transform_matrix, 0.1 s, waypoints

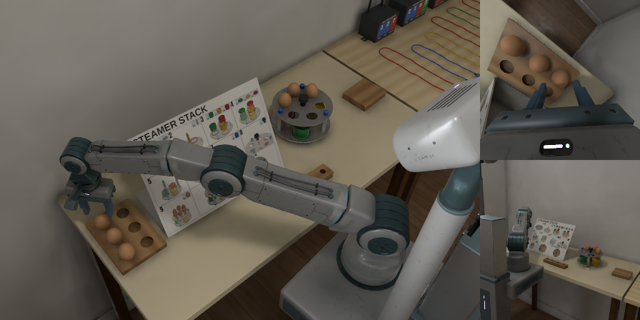R 663 393 86, 1 0 -100, 80 60 1, 54. Base. Camera -162 700 1187, 46 -48 -75, -72 -70 0
matrix: -0.597 0.802 0.010 0.663 0.802 0.597 -0.002 0.393 -0.007 0.007 -1.000 0.086; gripper: 0.054
base: 0.000 0.000 0.000

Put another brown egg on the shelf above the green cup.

matrix: -0.594 0.804 0.012 0.665 0.804 0.594 -0.003 0.392 -0.009 0.008 -1.000 0.069
